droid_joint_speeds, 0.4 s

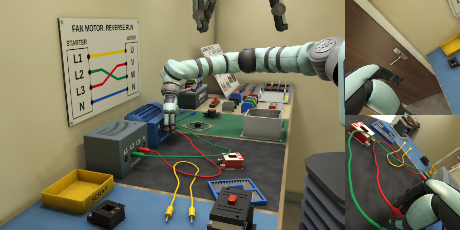R joints 63 72 -55 78 143 -79 -45, 542 -320 53, 0 1 -100, 23 97 1, 13, tips 14 25 105, 20 51 106, 4 50 105. L joints 134 95 -88 106 131 -101 71, 468 310 392, 0 0 -100, -100 0 0, 80, tips 13 6 105, 18 -86 105, 3 -86 105. Torso joints 220. Base. Camera 557 702 391, -2 -96 -27, -100 2 -1

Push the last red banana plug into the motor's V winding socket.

[0.04, -0.12, 0.03, -0.15, 0.23, -0.49, -0.34, 0.94, -0.002, 0.017, -0.001, -0.001, -0.013, -0.001, 0.002, -0.011, 0.000, 0.00, 0.00, 0.00, 0.00, 0.00, 0.00, 0.00, 0.01, 0.000, 0.000, 0.000, 0.000, 0.000, 0.000, 0.000, 0.000, 0.000, 0.000, 0.000, 0.000, 0.000]
